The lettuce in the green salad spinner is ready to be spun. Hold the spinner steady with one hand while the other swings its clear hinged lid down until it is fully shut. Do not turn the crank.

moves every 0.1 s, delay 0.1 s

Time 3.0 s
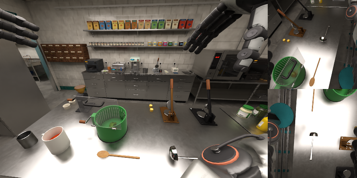C527 R553506310472595512491485598126t500425645i523574647m500574647r477574647e624502269 L442500297578553534523526406126t500576645i523426647m500426647r477426647e368540244

B539556438
B536556439
B532556441
B528554443
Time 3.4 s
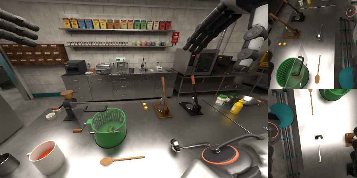C527 R553506310473595512491485598126t500425645i523574647m500574647r477574647e625502269 L442500297578553534523526406126t500576645i523426647m500426647r477426647e369540243

B524552445
B520551447
B517548449
B514545452
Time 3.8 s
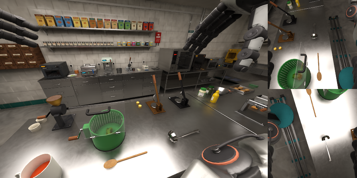C527 R553506310473595512491485598126t500425645i523574647m500574647r477574647e626502269 L442500297578553534523526406126t500576645i523426647m500426647r477426647e370540242

B511542456
B509538459
B507534462
B505531465
